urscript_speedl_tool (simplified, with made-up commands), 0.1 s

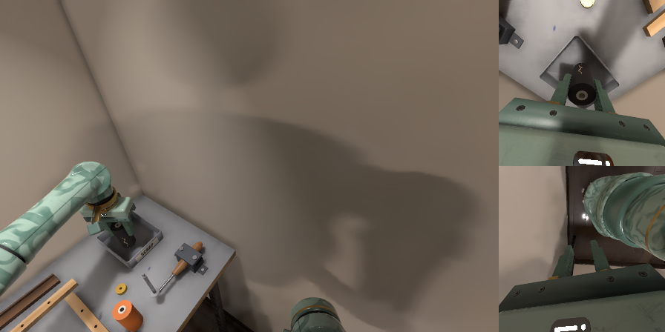R 105 646 110, 0 100 1, -27 1 -96, 33. L -362 591 387, -1 100 0, -100 -1 -2, 39. Base. Camera 1518, 0 67 75, 100 0 0

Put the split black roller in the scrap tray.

right: speedl(in_tool([0.000, 0.000, 0.000, 0.00, 0.00, 0.00]), a=5)
right: rq_move(180)
left: speedl(in_tool([0.006, 0.001, 0.052, 0.00, 0.00, 0.00]), a=5)
left: rq_move(187)
set_base([0.000, 0.000, 0.00])
